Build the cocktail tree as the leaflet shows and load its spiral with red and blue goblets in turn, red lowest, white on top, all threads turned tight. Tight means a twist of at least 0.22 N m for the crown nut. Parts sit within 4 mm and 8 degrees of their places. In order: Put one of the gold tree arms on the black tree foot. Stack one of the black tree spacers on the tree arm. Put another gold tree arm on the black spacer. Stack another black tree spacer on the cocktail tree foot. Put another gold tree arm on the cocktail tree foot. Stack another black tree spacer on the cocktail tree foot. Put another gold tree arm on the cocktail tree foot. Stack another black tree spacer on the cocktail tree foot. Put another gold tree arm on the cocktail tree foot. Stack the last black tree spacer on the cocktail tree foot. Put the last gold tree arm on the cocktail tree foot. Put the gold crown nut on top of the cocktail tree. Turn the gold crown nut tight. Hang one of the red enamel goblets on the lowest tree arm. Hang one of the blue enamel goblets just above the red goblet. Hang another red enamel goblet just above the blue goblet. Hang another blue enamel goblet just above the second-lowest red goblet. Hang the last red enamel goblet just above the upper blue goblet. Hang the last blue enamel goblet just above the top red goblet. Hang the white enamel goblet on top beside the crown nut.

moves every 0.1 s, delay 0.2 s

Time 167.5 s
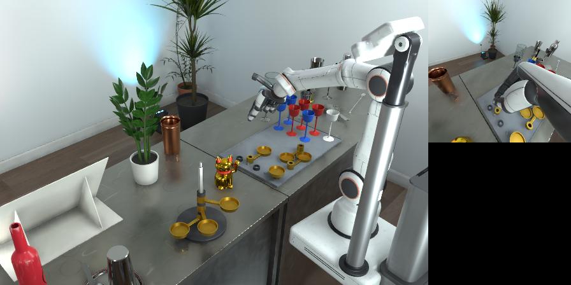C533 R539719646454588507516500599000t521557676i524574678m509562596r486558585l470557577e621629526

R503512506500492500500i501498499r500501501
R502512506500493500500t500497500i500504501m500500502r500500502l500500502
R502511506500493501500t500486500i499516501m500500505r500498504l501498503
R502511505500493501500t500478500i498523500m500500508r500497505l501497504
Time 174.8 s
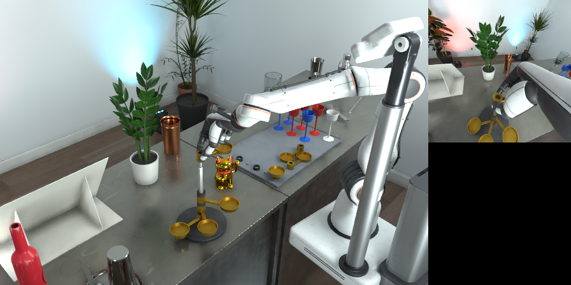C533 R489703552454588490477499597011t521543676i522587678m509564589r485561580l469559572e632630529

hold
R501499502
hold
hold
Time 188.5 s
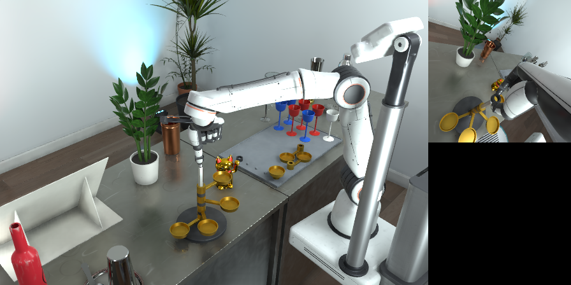C533 R487706553500600503503497600013t521541676i522587678m509564589r486561579l469559572e594633526

R504502501497500501500i501490497
R504503501
R502504500t500511497i501488496
R501505500
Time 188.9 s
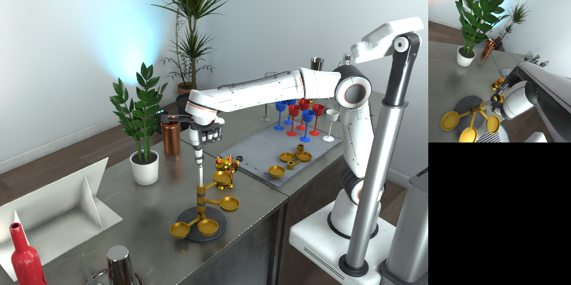C533 R488707553500600501503500600014t523541677i522588679m509564589r486561579l469559572e595633527

R501506500
R502505500i502489497
R502504500
R501504501t500511498i501491498
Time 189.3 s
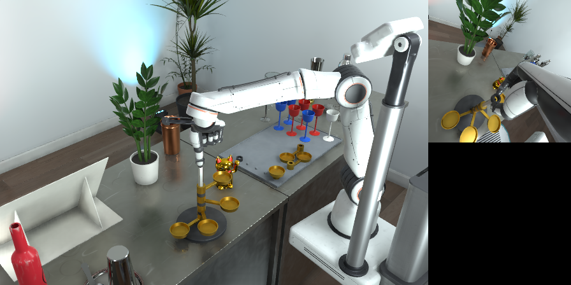C533 R488709553500600500503500600014t522540676i522587678m509564589r486561579l469559572e595633527

R501505501
R502505500
R502505500t501509498i502489497
R501504500
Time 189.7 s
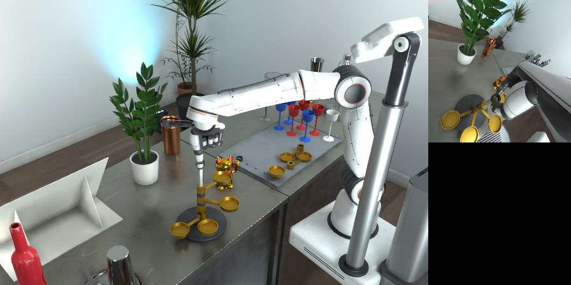C533 R488712553500600500503500600014t522541677i522589679m509564589r486561579l469559572e594633527

R501505500
R501505500
R501503500
R502501501
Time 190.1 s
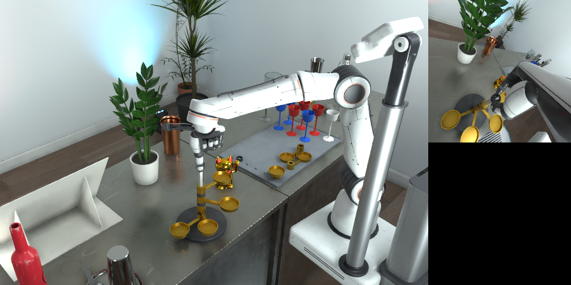C533 R488714553500600500503500600014t522541677i522588679m509564589r486561579l469559572e594633527

hold
R501499500
hold
R501501500500500501500
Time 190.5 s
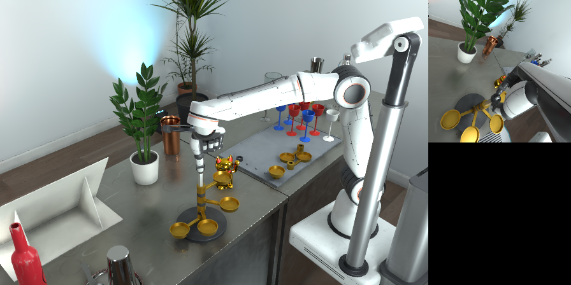C533 R488715553500600500503500600014t522541677i522588679m509564589r486561579l469559572e594633527

R502505500500500502500
R503507500500501505500
R503506500500500508500
R504505500500500510500
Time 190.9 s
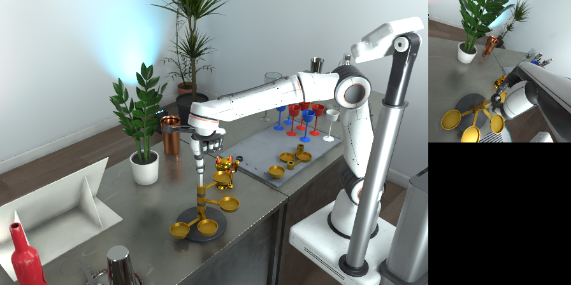C533 R488716553498600500503500600014t522541677i522588679m509564589r486561579l469559572e594633527

R505505500500500511500t501511497i501488496
R505506501501500513500t501512497i501487496
R505506501501500514500t501514496i502485495
R505506500500500514500t502516496i503483495
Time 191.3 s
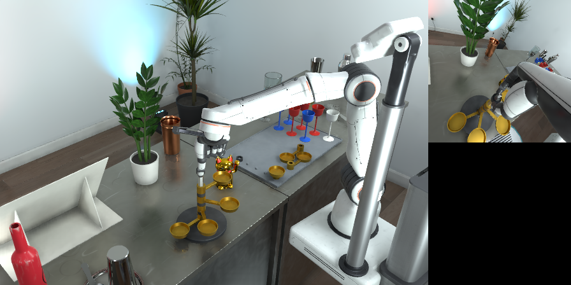C533 R488719553485599500503500600014t522541677i522588678m509564589r486561579l469559572e602631527

R504506500500501513500t502519495i503482494
R504510500500501510500t503521494i503480493
R503515500500500506500t503522494i503479493
R502518500500500503500
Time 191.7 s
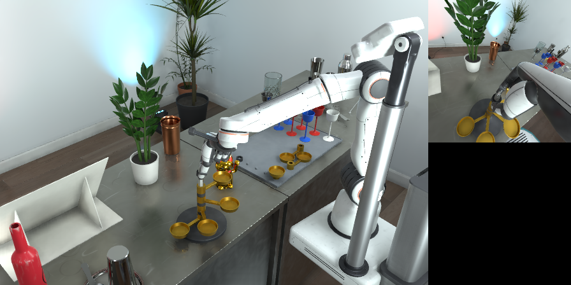C533 R489722553465594501503500600013t521541676i522588678m509564589r486561579l469559572e612629528

R501517501
R501515501t504519495i503481495
R501511501t504513497i502488497
R501507500t502507498i501493498
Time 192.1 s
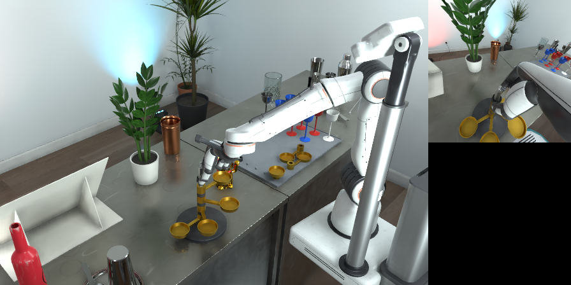C533 R489729553459591501503500600013t520541676i522587678m509564588r486561579l469559572e612630528

R501503500t500501500i500499499
Rt499499500i500500499
Rt500498500i500501500
Rt500498500i500501500
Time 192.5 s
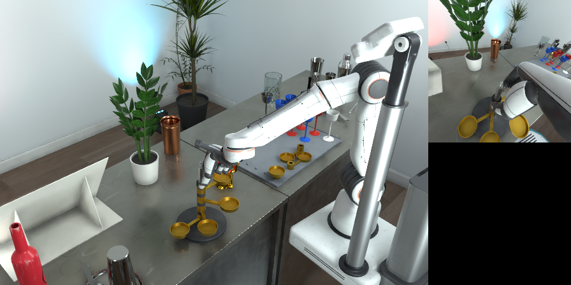C533 R489733553459591501503500600014t521541677i522589678m509564588r486561579l469559572e610630528

Rt500497500i500502500
Rt500493500i499509500m500500503r500499502l500499502
Rt500495500m500498510r500497509l501497507
Rt501498500m500499507r500498506l501498505
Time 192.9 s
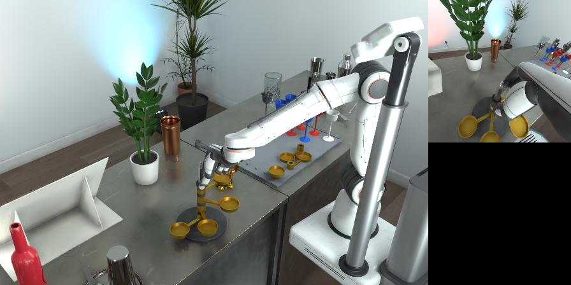C533 R489733553459591501503500600017t520539677i522590678m509564588r486561579l469559572e610630528

Rm500499510r500496506l501498508
Rm500500508r500497505
Rl501499506
Rr500500503l501500503
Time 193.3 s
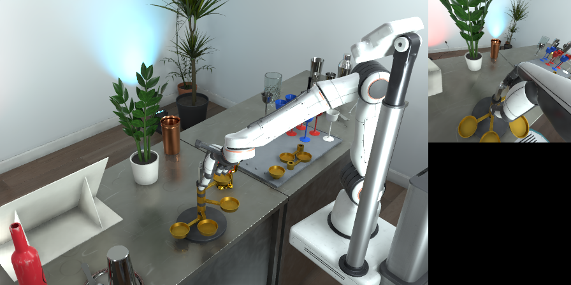C533 R489733553459591501503500600025t521534677i521599678m509562597r486558587l469556578e610630528

Rm500500502r500501502
Rr500501502
R504495499r500501502
R510487496
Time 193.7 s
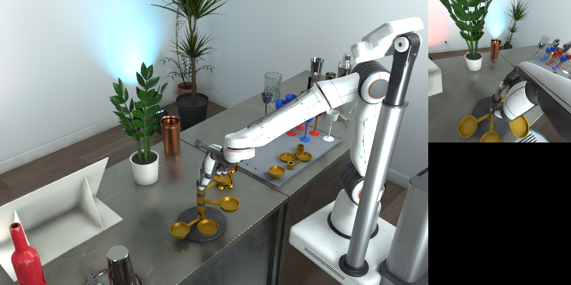C533 R489733553459591501503500600025t521534677i521599678m509562604r486556592l470556584e610630528

R520483499
R531487508
R540493520500502500500
R545499529500507500500
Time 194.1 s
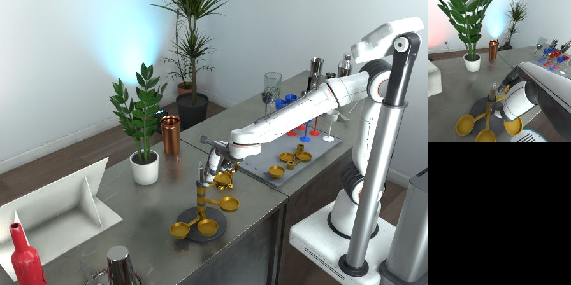C533 R495728552459591501503500600025t521534677i521599678m509562605r486557593l470556584e616629528

R547504534500512500500
R546508537500517499500
R546510539501522499500
R545511539501525499500
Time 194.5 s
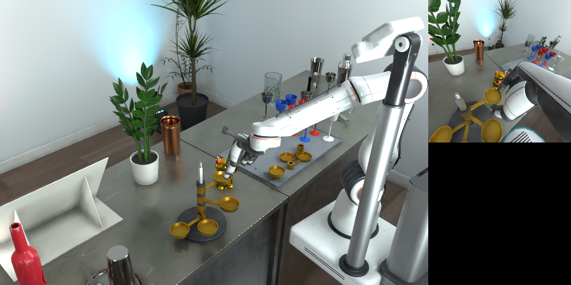C533 R514728565459591506515501599025t521534677i521599678m509562605r486557593l470556584e633630529

R543512539501527498500
R542512541501529498500
R540513540501529499500
R539514540501529499500
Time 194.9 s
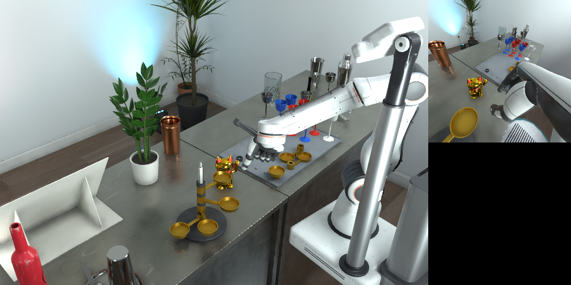C533 R533733583464591519550501587025t521534677i521599678m509562605r486557593l470556584e636631527

R537514539501529498500
R536515540501529498500
R535515540501529498500
R535516541501529498500
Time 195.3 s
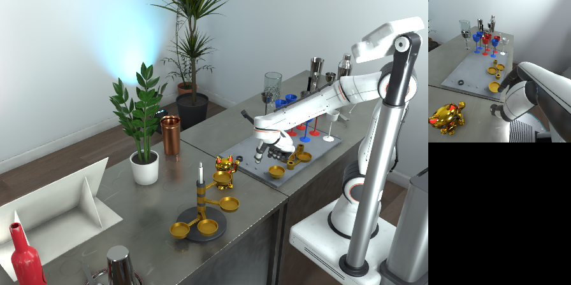C533 R550739601475591532581502559025t521534677i521599678m509562605r486557593l470556584e627629526

R535518542502529499500
R535520544502528499500
R535521544501527499500
R533522542501524499500
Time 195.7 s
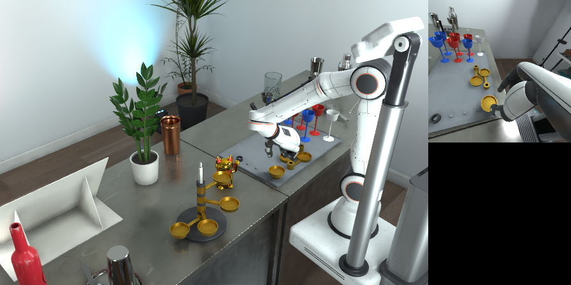C533 R566747619491592539598501520025t521534677i521599678m509562605r486557593l470556584e612630534

R529523537501520499500
R524524530501516499500
R517523522501512499500
R510521514501509499500
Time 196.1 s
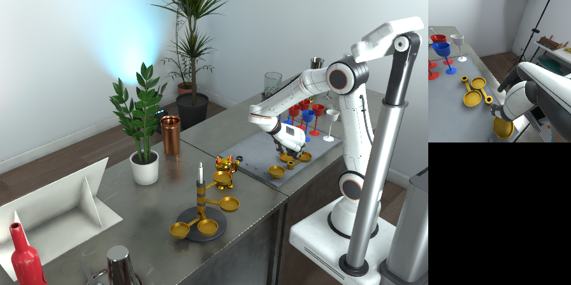C533 R580756637504592540599501487025t521534677i521599678m509562605r486557593l470556584e599634550

R505516507501505499500
R502508502501502500500
R501501500
hold
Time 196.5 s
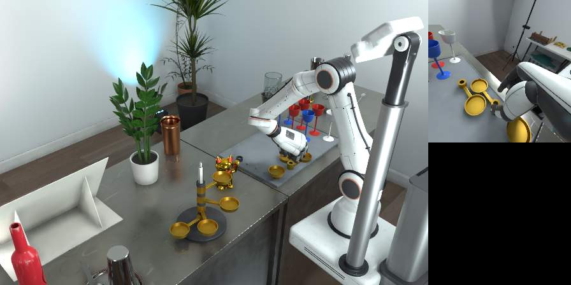C533 R585765642510591539597500476025t521534677i521599678m509562605r486557593l470556584e593639561

hold
R500507500
R499516500
R499519499
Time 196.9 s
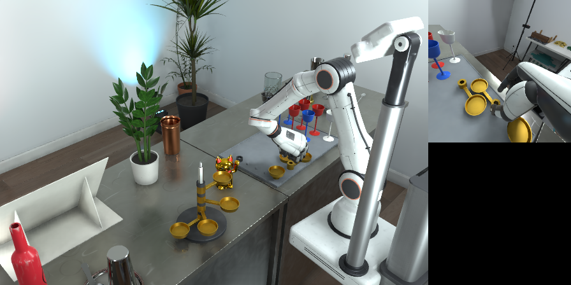C533 R584766642510591540597500476025t521534677i521599678m509562605r486557593l470556584e593640561

R500517499t500503500i500496500
R501513499t500505500i500494500
R501509499i500494500
R501505499t500504500i500494500
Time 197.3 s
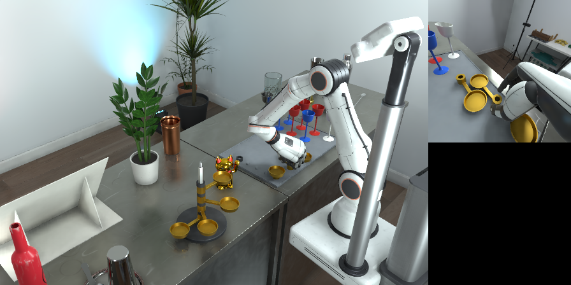C533 R584774642510591540597500476021t521537677i521596678m509562605r486557593l470556584e589643565

Rt500504500i500494500
Rt500504500i501494500
Rt500504500i501493500
Rt500504499i501494498
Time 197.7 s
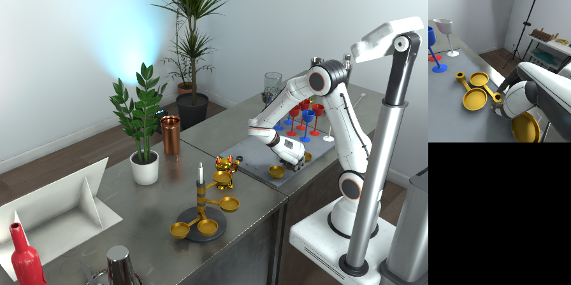C533 R584775642510591540597500476013t521541677i522590679m509562605r486557593l470556584e589643566

Rt501514496i502485495m500500497r500501497l500500497
Rt502524492i504476491m500500495r500500496l501500496
Rt502527491i504474490r500500496l501501496
R501497500t502527491i504473490m500500495r500500496l501501496
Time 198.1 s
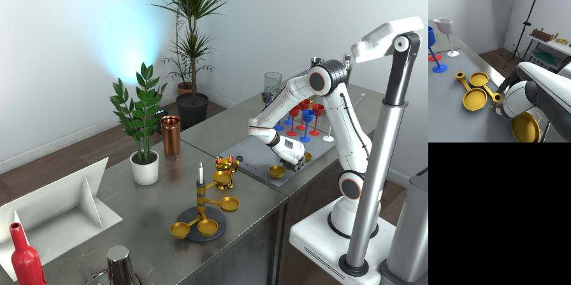C533 R584775642510591540597500476011t522542676i522587678m509562603r486557592l470556583e589643566

R501490500m500500496r500500496
R500480499m500500496r500501496l500501497
R498470496m500500496r500501496l500501497
R495462492500499500500m500500496r499501496l500501497
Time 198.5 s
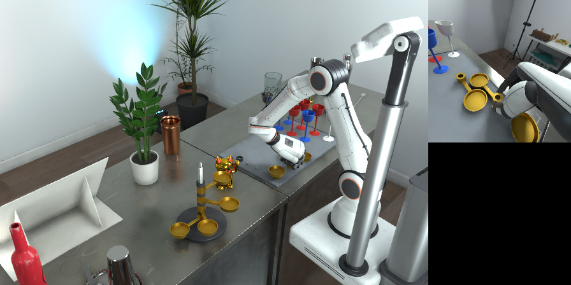C533 R584772642510591540597500476010t521543676i522587678m509562597r486557587l470557578e590643565

R490458483500497499500m500500496r499501496l500501497
R485456475500496499500m500500496l500501497
R479457467500493500500m500501496r500502498l500501498
R474460461500491500500
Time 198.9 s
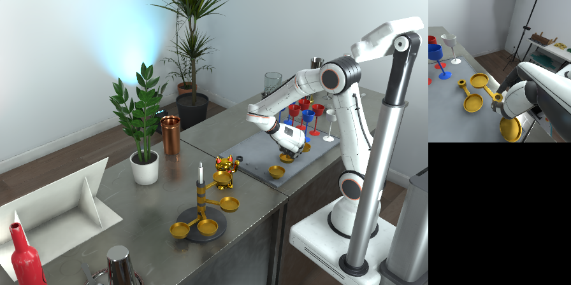C533 R580755637508591540598500479010t521544676i522587678m510562593r486558582l469558574e596637556

R471465458500490499500
R469469458500488499500t503526491r499502498
R467472458500487500500
R466474457499487500500
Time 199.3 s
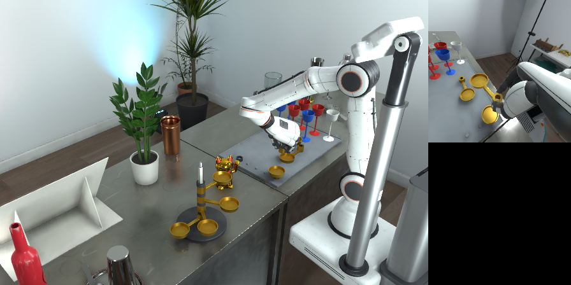C533 R566737618502591541600500496010t521544676i522587678m510563589r486560580l469559573e606631538

R464476458499486500500
R463476459499485500500
R462477459499485500500
R461478460500485501500
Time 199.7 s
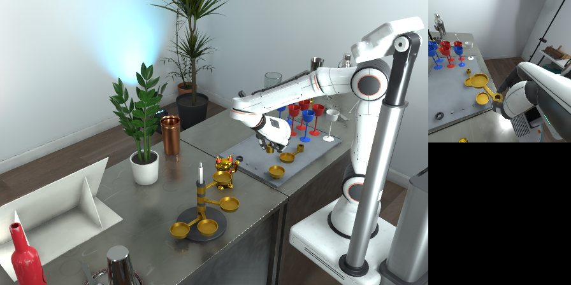C533 R552727601495591541599500514010t521544676i522587678m510563589r485561579l469559572e611630532

R460479460500486501500
R458478461499485500500
R456479462499485500500
R456480464499485501500
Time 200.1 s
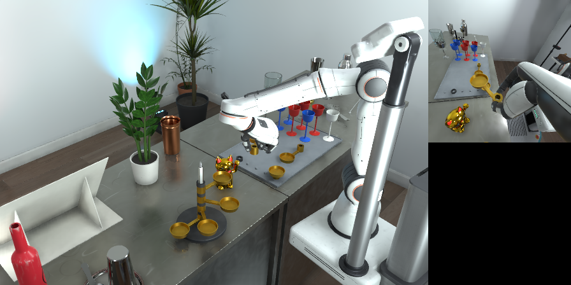C533 R534717583486591539594499535010t521544676i522587678m510563589r485561579l469559572e612630530

R455480465499486501500
R455480467500487501500
R453481468500487501500
R454483471499488501500
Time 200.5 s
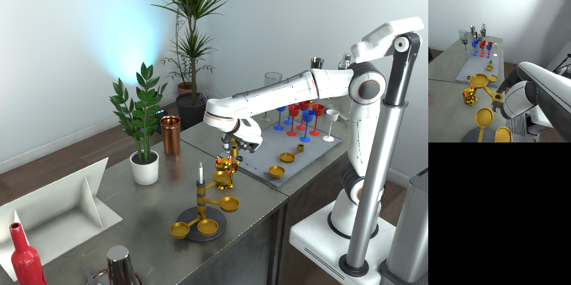C533 R515708567479592534585499553010t521544676i522587678m510563589r485561579l469559572e604630528

R459488477499491501500
R465494481500493502500
R474502487500494502500
R484508493500496502500
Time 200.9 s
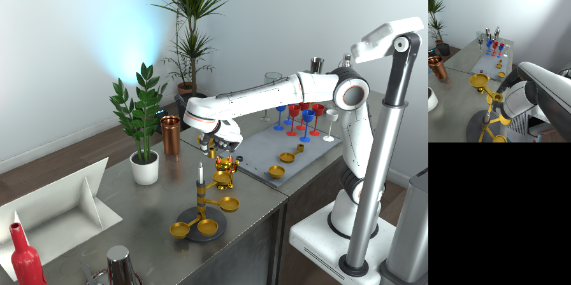C533 R496702555475592530576499565010t521544676i522587678m510563589r485561579l469559572e592634525

R493506497
R498502499500499501500
hold
hold
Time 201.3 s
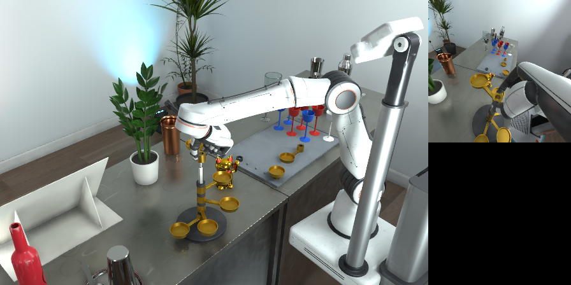C533 R489704552473592529573500568010t521544676i522587678m510563589r485561579l469559572e587636523

hold
hold
R501501501503500502500
R501503501505500503500
R501507501504500502500
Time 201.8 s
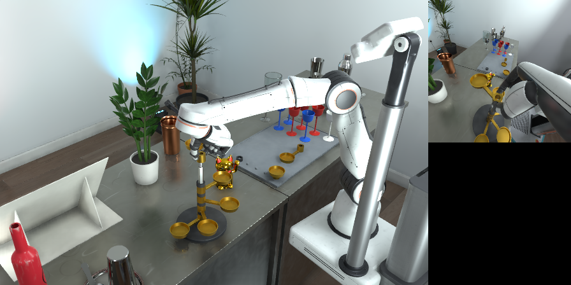C533 R489704552472591530573500569010t521544676i522587678m510563589r485561579l469559572e587636523

R501511501
R501512500501501500500
R502509500
R502505500
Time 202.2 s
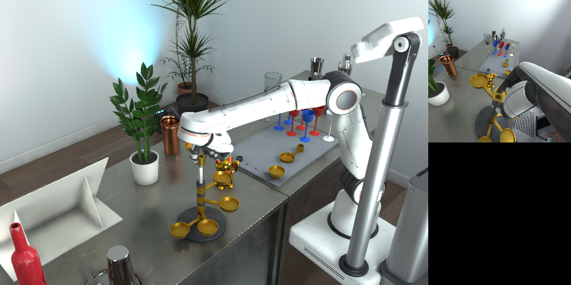C533 R489708552470589534573499568010t521544676i522587678m510563589r485561579l469559572e587636523

hold
hold
hold
R501499500
hold
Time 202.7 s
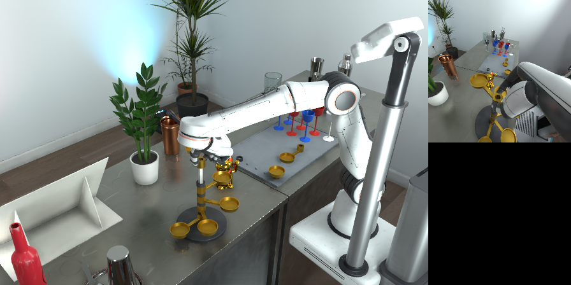C533 R489710552470589534573498568010t521544676i522587678m510563589r485561579l469559572e586636522

R501501499
R501503499
R501505500
R502505501
R502504501
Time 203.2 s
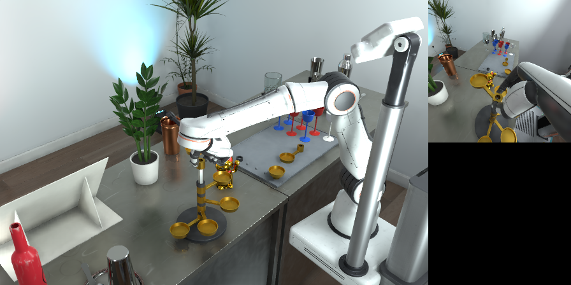C533 R488712552470589534573498568010t521544676i522587678m510563589r485561579l469559572e585636522

hold
Rt504526492
hold
hold
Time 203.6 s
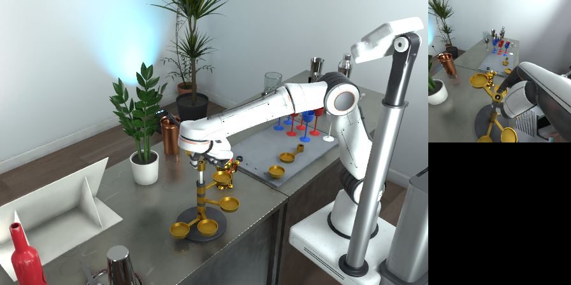C533 R489713552470589534573498568010t521544676i522587678m510563589r485561579l469559572e585636522

hold
R501506500
R501513500
R501519500
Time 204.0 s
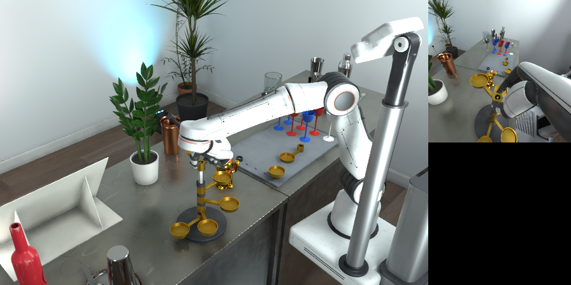C533 R489713552470589534573498568011t522543676i522587678m510563589r485561579l469559572e585636522

R502520500
R502518500
R502516500
R502512500
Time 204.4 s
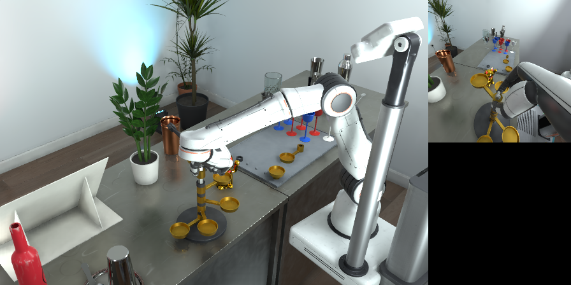C533 R489723552470589535573498568011t522543676i522587678m510563589r485561579l469559572e583637522

R501509500499500500500t502520494i503480493
R501504500t501507498i501493498
Rt500499500i500501500
Rt500498500i500501500
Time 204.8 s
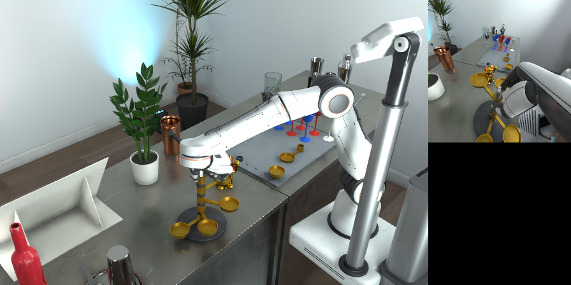C533 R488727552470589534573499568011t522543676i522588678m510563589r485561579l469559572e582638522

Rt500498500i500501500
Rt500498500i500501500
Rt500495500i500506500m500499502r500499502l500499502
Rt499492500i499510499m500497505l500499504
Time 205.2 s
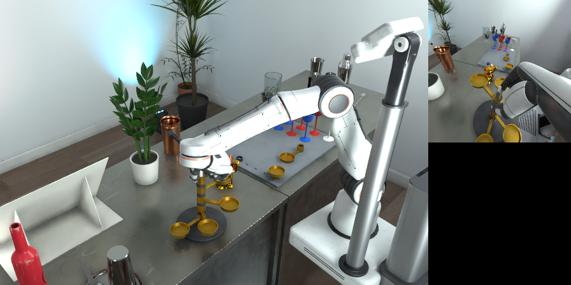C533 R489727552470589534573499568015t522541676i522590678m510563589r485561579l469559572e582638522

Rt499494500i499508499m499499510r500497508l501498504
Ri500504500m499498510r500498505l501498508
Rm500500505r501496506
Rm500500503r501497505l500500504
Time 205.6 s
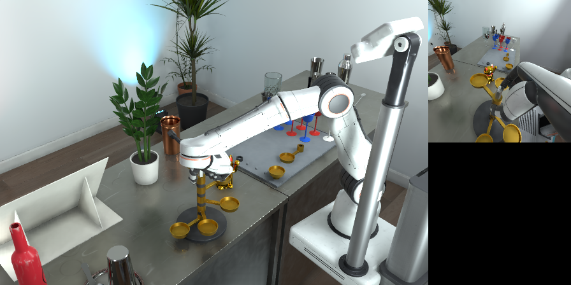C533 R488727552470589534573499568025t522534676i521599677m509561597r485558585l469557577e582638522

Ri500499500m500500503l501500502
Rm500500503r500500503l501500502
Rm500501503
R502498501r500501502l500499502
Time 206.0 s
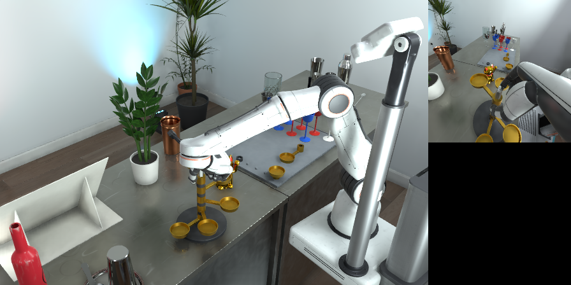C533 R488727552470589534573499568025t521533676i522600678m509560603r486555591l470556583e582638522

R501488501m500501502
R501476500r499501502
R499465499l501500500
R495461502
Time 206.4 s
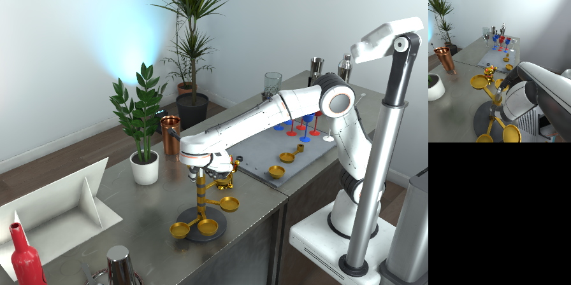C533 R488724552470589534573499568026t521533676i522600678m509561604r486556593l469555585e582638522

R489467518
R486478536
R495493550
R508503557500499500500
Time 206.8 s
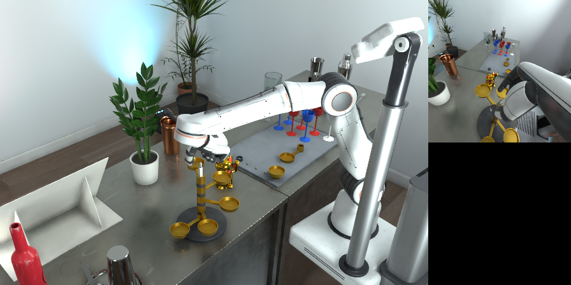C533 R485709556470589534573499568026t521533676i522600678m509561605r486557594l470555585e584637523

R518508559499499500500
R523510557
R525512557500500499500
R526513555499500499500
